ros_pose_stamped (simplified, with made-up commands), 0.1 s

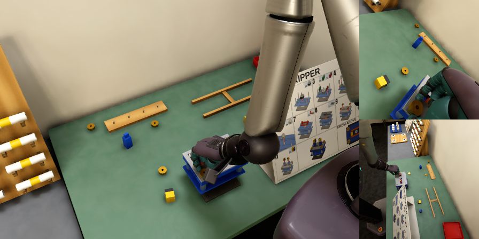R 373 100 126, 0 0 -100, 100 6 0, 12, tips 15 28 124, 15 67 125, 7 43 74, -10 40 65, -22 39 59. Camera 64 432 807, 53 -43 -73, -63 -78 0
pose: {position: {x: 0.3733, y: 0.1003, z: 0.1260}, orientation: {x: -0.686, y: -0.727, z: -0.001, w: 0.003}}
gripper: {position: 0.0122}
thumb: {thumb_x: 0.0147, thumb_y: 0.0280, thumb_z: 0.1243}
index: {index_x: 0.0154, index_y: 0.0671, index_z: 0.1254}
middle: {middle_x: 0.0065, middle_y: 0.0432, middle_z: 0.0738}
ring: {ring_x: -0.0097, ring_y: 0.0399, ring_z: 0.0655}
little: {little_x: -0.0217, little_y: 0.0393, little_z: 0.0593}

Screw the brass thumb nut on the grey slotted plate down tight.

pose: {position: {x: 0.3739, y: 0.1000, z: 0.1256}, orientation: {x: -0.812, y: -0.584, z: -0.001, w: 0.003}}
gripper: {position: 0.0000}
thumb: {thumb_x: 0.0162, thumb_y: 0.0408, thumb_z: 0.1203}
index: {index_x: 0.0174, index_y: 0.0530, index_z: 0.1214}
middle: {middle_x: 0.0065, middle_y: 0.0432, middle_z: 0.0718}
ring: {ring_x: -0.0097, ring_y: 0.0399, ring_z: 0.0635}
little: {little_x: -0.0207, little_y: 0.0393, little_z: 0.0573}
